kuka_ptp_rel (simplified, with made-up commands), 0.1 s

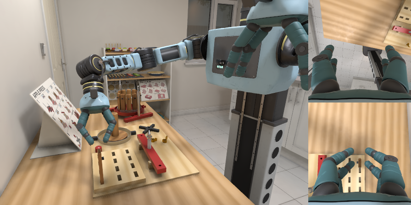R joints 77 17 -76 52 -83 68 -139, 630 -27 961, 11 52 -85, 98 -21 0, 24, tips 19 -20 131, 19 20 131, -19 20 131, -19 -20 131. L joints 126 66 -99 109 -68 108 -45, 409 292 1167, 0 0 -100, 0 -100 0, 112, tips 19 66 131, 19 -66 131, -19 -66 131, -19 66 131. Torso joints 721. Base. Camera 744 470 1212, -49 -82 -28, -86 51 0

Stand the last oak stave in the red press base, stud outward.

R: PTP_REL {A1 -1.06, A2 -0.63, A3 -0.21, A4 -1.22, A5 -0.15, A6 -1.01, A7 -1.06}
R: GRIP(24.5)
L: PTP_REL {A1 0.00, A2 -0.05, A3 0.01, A4 -0.01, A5 0.02, A6 0.00, A7 0.04}
